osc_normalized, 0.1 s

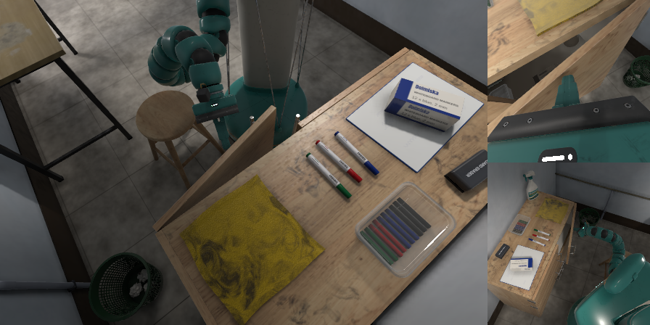R 673 -42 311, 70 33 -63, 42 -91 0, 0. Camera 986 85 876, -42 -12 -90, -14 99 -6

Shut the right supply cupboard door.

[0.034, 0.057, -0.015, 0.011, -0.009, 0.017, 1.00]
